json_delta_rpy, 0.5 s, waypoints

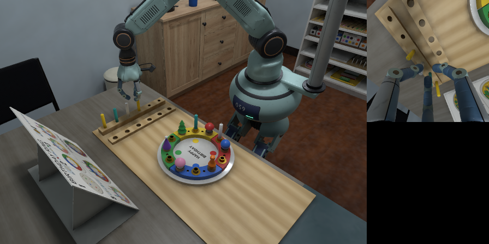R 453 -283 144, -1 0 -100, 89 46 0, 22, tips 0 -19 147, 17 10 146, -17 10 146. Base. Camera 934 518 744, -54 -56 -63, -72 69 0

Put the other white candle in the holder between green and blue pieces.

{"arm": {"position": {"x": 17.1, "y": -35.2, "z": -20.0}, "rotation": {"roll": -0.4, "pitch": -0.3, "yaw": 1.5}, "index": {"index_x": 0.1, "index_y": 0.1, "index_z": 0.0}, "middle": {"middle_x": -0.1, "middle_y": 0.0, "middle_z": 0.0}}}
